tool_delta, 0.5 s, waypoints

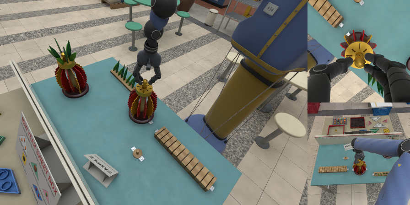R 27 524 595, -3 100 1, -100 -3 9, 27, tips 0 -26 177, 15 24 178, -15 24 178. Base. Camera 813, 10 76 65, 99 -13 0

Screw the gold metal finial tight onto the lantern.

R501499500500500500490t500506500i500495500m500495500 B500500500
